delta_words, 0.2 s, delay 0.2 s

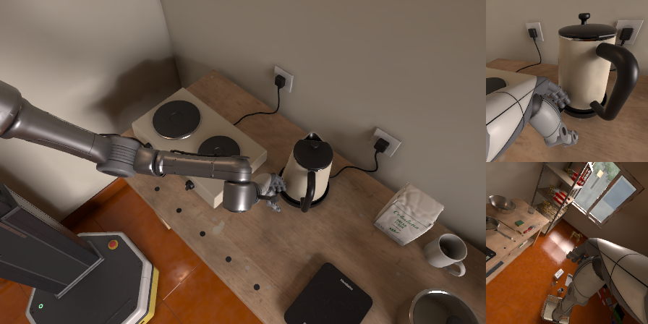R -223 309 -161, 0 100 0, 73 0 -69, 104, tips 9 -10 133, 25 112 135, 7 113 135, -11 113 131. L 106 910 420, 48 87 -14, -17 -7 -98, 59, tips 12 -13 134, 25 -88 135, 6 -88 135, -11 -89 131. Camera 1790, -1 85 52, 100 1 0

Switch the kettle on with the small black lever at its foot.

R right 0 tipaway 0 L down 8 away 1 open 1t500500500i500500500m500499500r500500500
